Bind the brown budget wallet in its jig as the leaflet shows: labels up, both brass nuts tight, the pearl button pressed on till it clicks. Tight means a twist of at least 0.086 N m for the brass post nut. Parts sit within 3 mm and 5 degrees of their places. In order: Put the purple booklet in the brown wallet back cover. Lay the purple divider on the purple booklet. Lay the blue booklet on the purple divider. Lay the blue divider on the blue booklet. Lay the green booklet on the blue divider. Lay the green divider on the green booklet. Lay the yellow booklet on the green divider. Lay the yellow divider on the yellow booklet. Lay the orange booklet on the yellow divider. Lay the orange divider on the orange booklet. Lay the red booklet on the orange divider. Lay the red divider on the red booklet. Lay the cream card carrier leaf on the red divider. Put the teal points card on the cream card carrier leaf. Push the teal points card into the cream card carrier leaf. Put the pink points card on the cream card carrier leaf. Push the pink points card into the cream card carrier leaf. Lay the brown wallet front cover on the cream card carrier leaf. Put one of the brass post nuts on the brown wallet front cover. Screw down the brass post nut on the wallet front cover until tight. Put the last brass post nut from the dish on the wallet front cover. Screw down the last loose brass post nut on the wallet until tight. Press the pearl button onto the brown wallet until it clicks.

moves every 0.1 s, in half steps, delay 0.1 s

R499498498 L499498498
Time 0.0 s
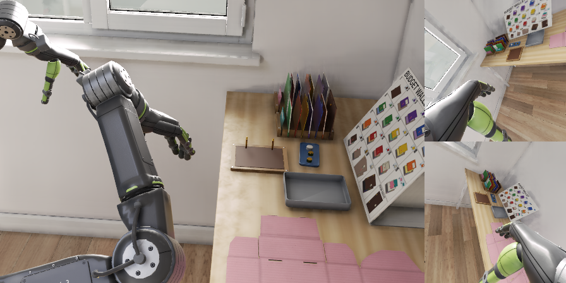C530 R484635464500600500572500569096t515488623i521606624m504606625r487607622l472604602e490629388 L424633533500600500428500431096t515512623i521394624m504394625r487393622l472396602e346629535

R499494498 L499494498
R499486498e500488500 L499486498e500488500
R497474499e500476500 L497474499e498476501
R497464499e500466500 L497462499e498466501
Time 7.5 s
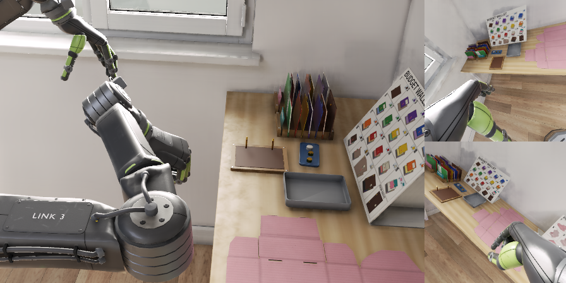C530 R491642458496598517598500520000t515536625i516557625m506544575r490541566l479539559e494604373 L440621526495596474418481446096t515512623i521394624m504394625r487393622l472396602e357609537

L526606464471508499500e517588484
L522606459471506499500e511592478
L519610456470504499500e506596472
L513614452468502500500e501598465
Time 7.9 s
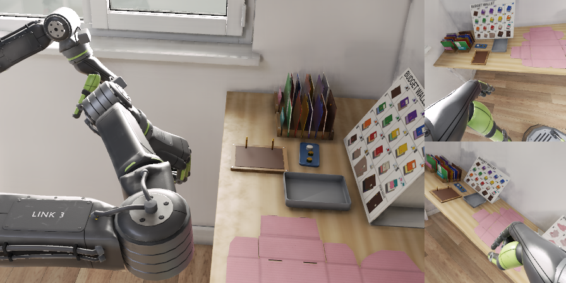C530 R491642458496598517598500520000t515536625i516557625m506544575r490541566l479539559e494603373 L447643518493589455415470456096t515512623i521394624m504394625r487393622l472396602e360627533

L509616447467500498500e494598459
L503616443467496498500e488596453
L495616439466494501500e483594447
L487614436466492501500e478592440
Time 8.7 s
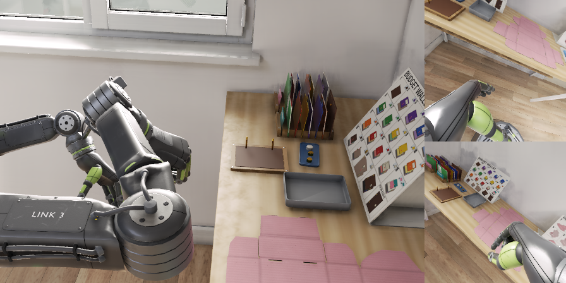C530 R491642458496598517598500520000t515536625i516557625m506544575r490541566l479539559e494603373 L447692491497555417418451470096t515512623i521394624m504394625r487393622l472396602e353667511

L461598430470484506500e455558421
L455592430473482507500e452548418
L451586431475482508500e450540419
L448582430476482510500e452532418
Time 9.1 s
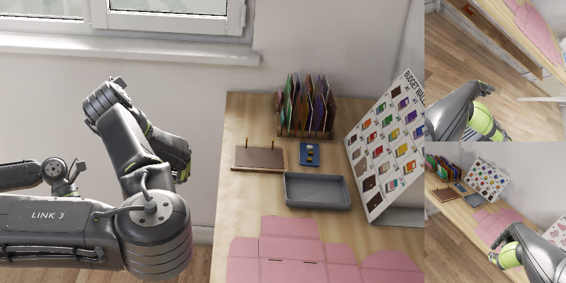C530 R491642458496598517598500520000t515536625i516557625m506544575r490541566l479539559e494603373 L439713476506536407424441473096t515512623i521394624m504394625r487393622l472396602e343680493

L445578432478482511500e451526421
L443570434480482510500e452518424
L442562437483482511500e454512428
L444556441483484511500e458506433
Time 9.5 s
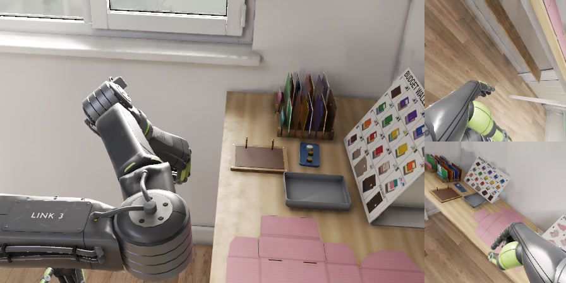C530 R491642458496598517598500520000t515536625i516557625m506544575r490541566l479539559e494603373 L428729461517520404432431474096t515512623i521394624m504394625r487393622l472396602e332686476

L445550444485484510500e463500440
L447544448487486512500e464498443
L450536451489488511500e466496449
L457530457493490509500e472494457
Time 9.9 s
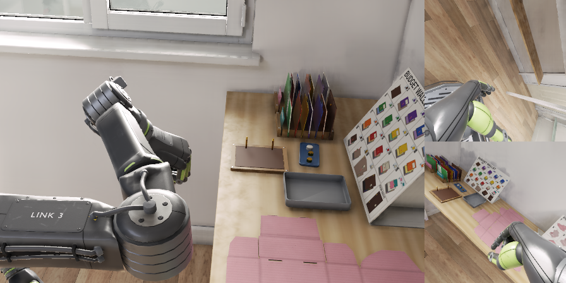C530 R491642458496598517598500520000t515536625i516557625m506544575r490541566l479539559e494603373 L416741448528510405443422475096t515512623i521394624m504394625r487393622l472396602e322686460

L462526464495490509500e476492462
L467520470494492507500e481494469
L473514476493494505500e487496477
L481510484497496503500e490496485
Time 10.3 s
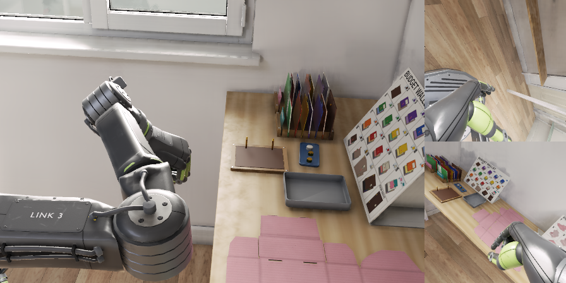C530 R491642458496598517598500520000t515536625i516557625m506544575r490541566l479539559e494603373 L408747441534507406449418475096t515512623i521394624m504394625r487393622l472396602e317685453

L488504492499498503500
L495500498
hold
hold
hold
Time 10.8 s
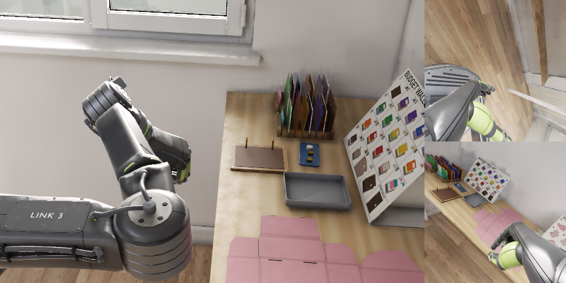C530 R491642458496598517598500520000t515536625i516557625m506544575r490541566l479539559e494603373 L406748439535507407451416475096t515512623i521394624m504394625r487393622l472396602e317684452

hold
L498498501
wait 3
B502501499
B506504498
B511508497
B515512496
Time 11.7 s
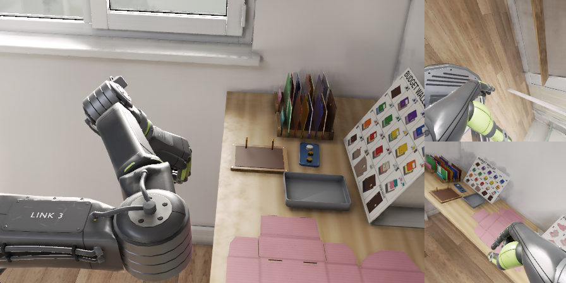C530 R491642459497598517598500519000t515536625i516557625m506544575r490541566l479539559e494603376 L407748441535507407451417475096t515512623i521394624m504394625r487393622l472396602e317684455

B520515495
B524518493
B528521492
B532524491
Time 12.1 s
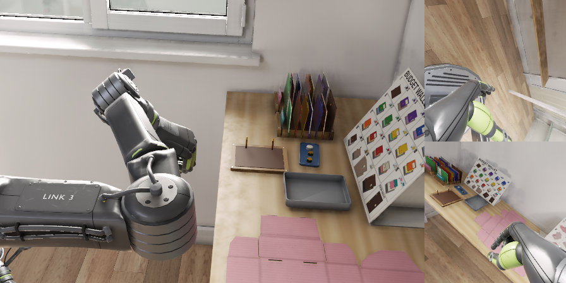C530 R494642468497598517598500517000t515536625i516557625m506544575r490541566l479539559e495603383 L409748451533507406450417476096t515512623i521394624m504394625r487393622l472396602e319684464

B537527490
B540529489
B543532488
B546534487
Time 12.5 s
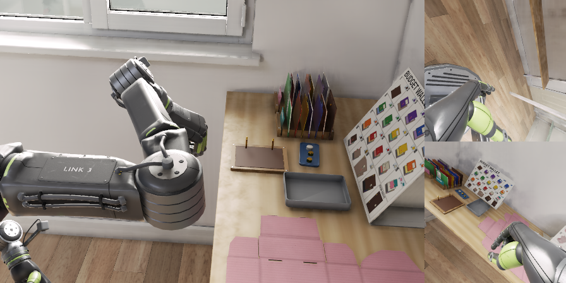C530 R500642487497598517599500514000t515536625i516557625m506544575r490541566l479539559e498603403 L414748473530507405450417478096t515512623i521394624m504394625r487393622l472396602e325684491

B549536486
B552538485
B554539484
B556541484
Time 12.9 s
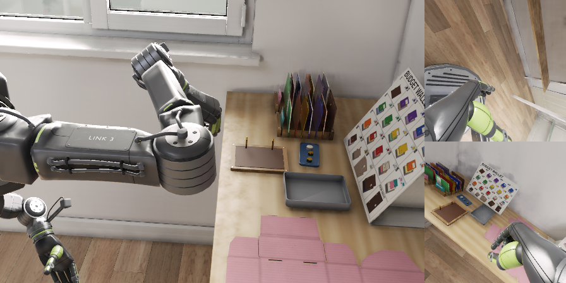C530 R508642508498598517600500509000t515536625i516557625m506544575r490541566l479539559e502603424 L422748498526507404449417480096t515512623i521394624m504394625r487393622l472396602e334684520

B558542484
B558542484
B560544483
B560544483
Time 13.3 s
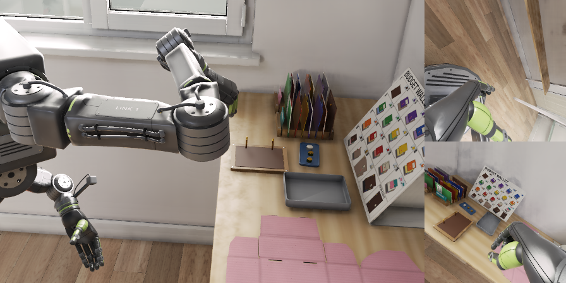C530 R518642532499598517600500504000t515536625i516557625m506544575r490541566l479539559e508603448 L432748526521507402448416483096t515512623i521394624m504394625r487393622l472396602e345684552

B560544483
B560543483
B559543483
B558542484
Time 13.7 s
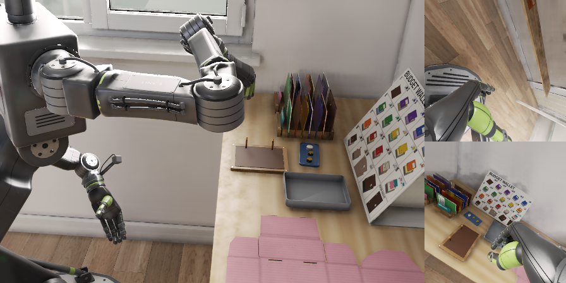C530 R529642553500598517600500500000t515536625i516557625m506544575r490541566l479539559e514603467 L442748551516507402447416485096t515512623i521394624m504394625r487393622l472396602e355684577

B557542484
B555540485
B553539485
B551537486
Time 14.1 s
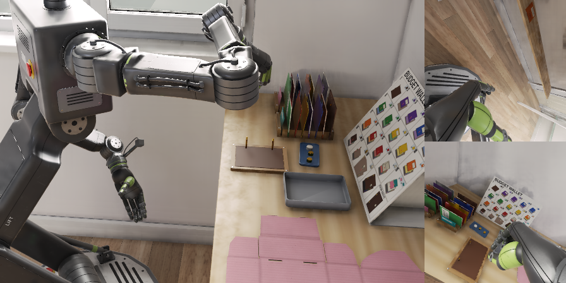C530 R542642578501598517600500495000t515536625i516557625m506544575r490541566l479539559e524603495 L455748580511507401446416488096t515512623i521394624m504394625r487393622l472396602e372684615

B548535486
B545533487
B542531488
B539528489
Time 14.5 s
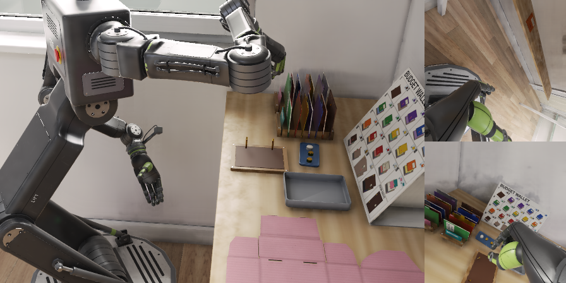C530 R552642593501598517600500491000t515536625i516557625m506544575r490541566l479539559e530603509 L465748599507507401446416490096t515512623i521394624m504394625r487393622l472396602e381684634

B534525490
B530523492
B526520493
B523517494
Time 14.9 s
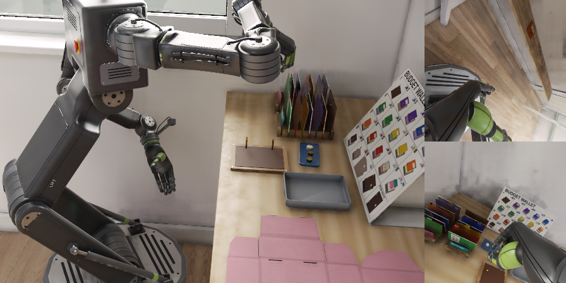C530 R560642606502598517599500488000t515536625i516557625m506544575r490541566l479539559e536603523 L473748614505507400446416492096t515512623i521394624m504394625r487393622l472396602e391684652

B518513495
B513510496
B509507497
hold
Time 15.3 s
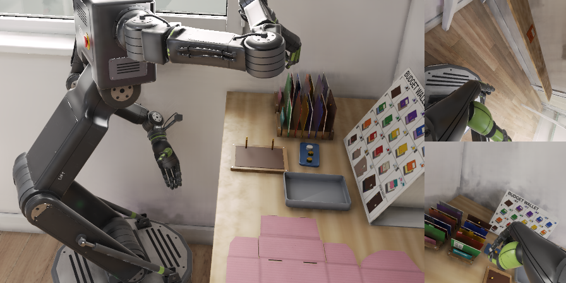C530 R564642612502599517599500487000t515536625i516557625m506544575r490541566l479539559e539603531 L478748622503507400446416493096t515512623i521394624m504394625r487393622l472396602e397684663

hold
hold
hold
hold
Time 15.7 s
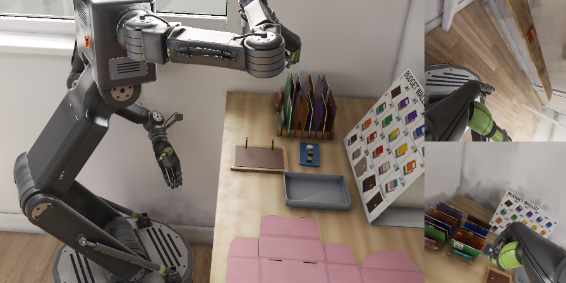C530 R564642612502598517599500487000t515536625i516557625m506544575r490541566l479539559e540603531 L478748621503507400446416492096t515512623i521394624m504394625r487393622l472396602e397684663

hold
R509510507
R520526511
R535546518
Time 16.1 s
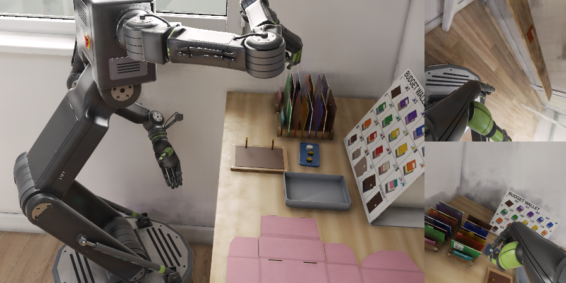C530 R566644613502598517599500487000t515536625i516557625m506544575r490541566l479539559e540604531 L478748622503507400446416492096t515512623i521394624m504394625r487393622l472396602e397684663

R549562526
R562572531
R568574535
R567568533
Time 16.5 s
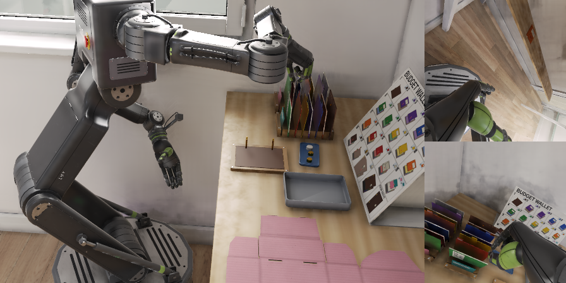C530 R577658618501599517599501487000t515537625i516557625m506544575r490541566l479539559e542609536 L478748622503507400446416492096t515512623i521394624m504394625r487393622l472396602e397684663

R564558530
R551542525
R533526517
R515512509
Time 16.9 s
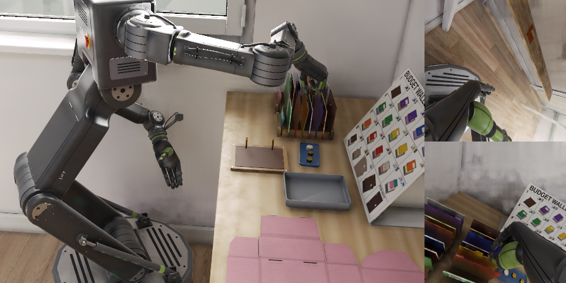C530 R590670624501599517599501487000t515537625i516557625m506544575r490541566l479539559e544615545 L478748622503507400446416492096t515512623i521394624m504394625r487393622l472396602e397684663

hold
hold
hold
hold
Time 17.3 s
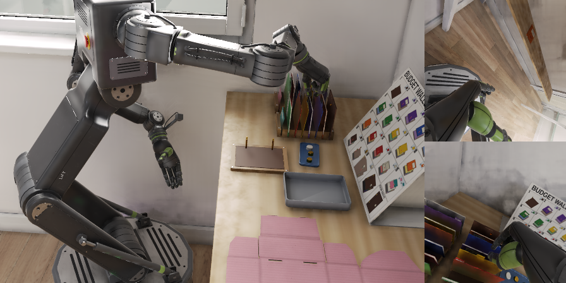C530 R591671625502599517599500487000t515537625i516557625m506544575r490541566l479539559e544616546 L478748622503507400446416492096t515512623i521394624m504394625r487393622l472396602e397684663

R500508500
R502518499
R502526499
R500526500
R496524500
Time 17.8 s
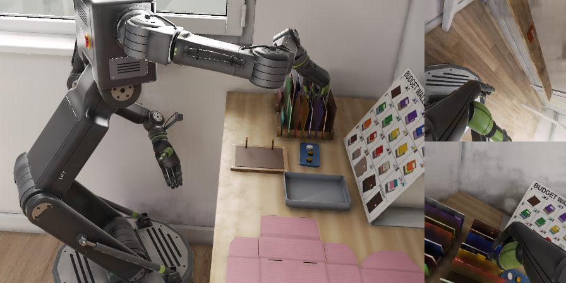C530 R592675624502599517599500487000t515537625i516557625m506544575r490541566l479539559e544618546 L478748622503507400446416492096t515512623i521394624m504394625r487393622l472396602e397684663

R492518501
R492512501
R492508501
R496504500
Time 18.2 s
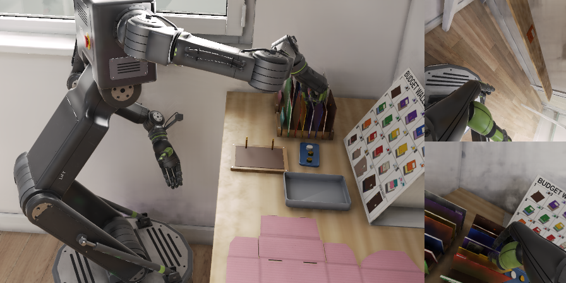C530 R591680625502599517599500487000t515537625i516557625m506544575r490541566l479539559e544620547 L478748622503507400446416492096t515512623i521394624m504394625r487393622l472396602e397684663

hold
hold
hold
Rt499506500i500496500
hold
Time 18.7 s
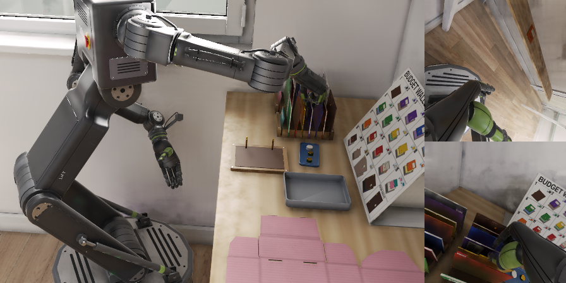C530 R590680624502599517599500487000t515537625i516557625m506544575r490541566l479539559e544620546 L478748622503507400446416492096t515512623i521394624m504394625r487393622l472396602e397684663

Rt500506500i501495500
Rt501503499i501497499
Rt501508497i501492497m500500498r500500499l500500499
Rt502513495i502488495m500500497r500500497l501500497
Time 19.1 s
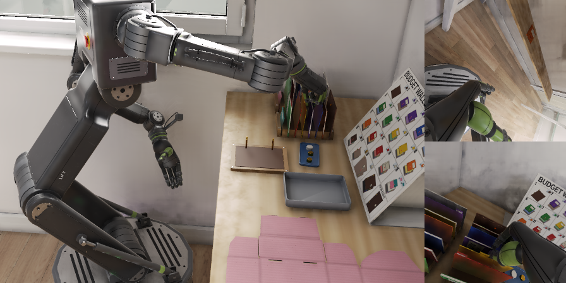C530 R591680624502599517599500487000t515540625i516555626m506544574r490541566l479539559e544620546 L478748622503507400446416492096t515512623i521394624m504394625r487393622l472396602e397684663

Rt501514495i502487495m500500497
Rm500500497r500500497
R496494501i502487495m500500497r500500497l501501498
R496488501m500500497l501500498
